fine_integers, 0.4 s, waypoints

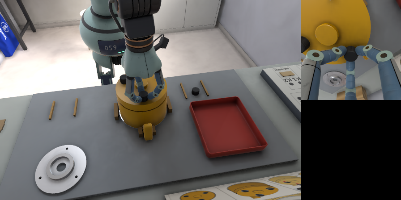R 523 83 144, 1 0 -100, 98 21 1, 20, tips 0 -18 146, 15 9 146, -16 9 146. Base. Camera 881 52 518, -66 9 -74, 16 99 -2
52297,8319,14427,19731,24335,151,1984,0,-1758,14587,1496,940,14635,-1642,854,14581,0,0,0

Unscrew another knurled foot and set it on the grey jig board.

52256,8372,14533,6403,30654,72,499,0,-776,14107,249,-30,13865,-329,263,13900,-14,12,1
